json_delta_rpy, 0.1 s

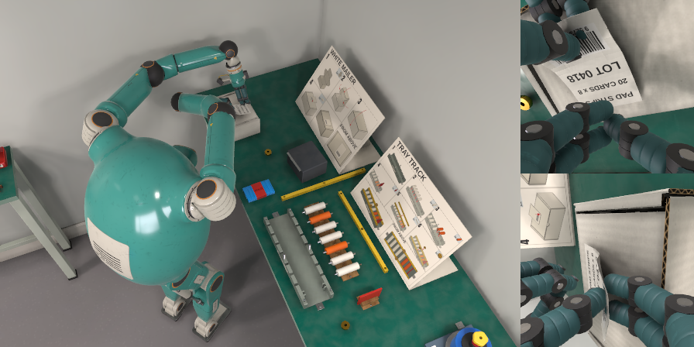R 537 115 110, 72 -39 -57, -50 29 -82, 0, tips 0 -8 144, 12 5 146, -12 5 146. L 602 84 124, -2 -31 -95, 81 56 -20, 0, tips 0 6 145, 12 -4 146, -12 -3 146. Base. Camera -516 -834 1614, 47 36 -81, 58 -81 -2

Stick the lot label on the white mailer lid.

{"left": {"position": {"x": 0.4, "y": 0.2, "z": -2.4}}}
